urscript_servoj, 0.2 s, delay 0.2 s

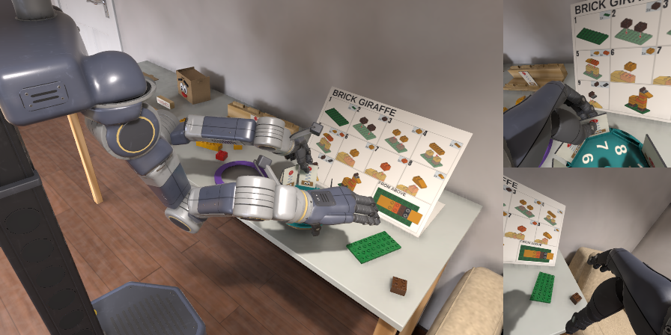R joints -1 24 72 121 28 -87 -37, 399 -470 198, 49 -4 -87, 77 -45 45, 96, tips 15 -12 123, 21 106 124, 4 106 125, -13 107 122, -28 104 102. L joints -53 59 -4 37 -43 -82 107, 559 -217 123, 35 -24 -91, -72 -68 -10, 2, tips 15 -36 124, 25 -52 126, 7 -54 125, -10 -43 56, -22 -42 51. Torso joints 553. Camera -80 -779 710, 50 64 -58, 79 -61 1
servoj([-0.0223, 0.4206, 1.2517, 2.1134, 0.4910, -1.5243, -0.6380]) # right
rq_move(0) # right
set_thumb([0.015, -0.012, 0.123]) # right
set_index([0.021, 0.106, 0.124]) # right
set_middle([0.004, 0.106, 0.125]) # right
set_ring([-0.013, 0.107, 0.122]) # right
set_little([-0.028, 0.104, 0.102]) # right
servoj([-0.9300, 1.0357, -0.0771, 0.6424, -0.7424, -1.4250, 1.8733]) # left
rq_move(250) # left
set_thumb([0.015, -0.036, 0.124]) # left
set_index([0.025, -0.052, 0.126]) # left
set_middle([0.007, -0.054, 0.125]) # left
set_ring([-0.010, -0.043, 0.056]) # left
set_little([-0.022, -0.042, 0.051]) # left
set_torso([0.553])

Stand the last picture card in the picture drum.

servoj([-0.0234, 0.4207, 1.2512, 2.1146, 0.4899, -1.5244, -0.6369]) # right
servoj([-0.8853, 1.0205, -0.0681, 0.8680, -0.7130, -1.5244, 1.6748]) # left
rq_move(203) # left
set_thumb([0.015, -0.030, 0.124]) # left
set_index([0.025, -0.063, 0.126]) # left
set_middle([0.007, -0.064, 0.125]) # left
set_ring([-0.010, -0.041, 0.061]) # left
set_little([-0.021, -0.040, 0.057]) # left
